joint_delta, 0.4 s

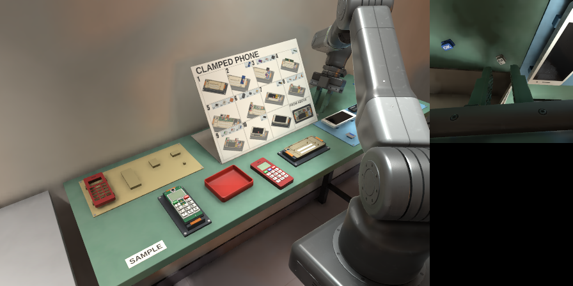R joints 37 71 41 15 88 35, 559 -382 32, -10 41 -91, -97 -25 0, 23. Torso joints 462. Base. Camera -87 442 594, 70 -41 -58, -53 -85 -4

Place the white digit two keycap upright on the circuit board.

R501511499500490497500 B500500500
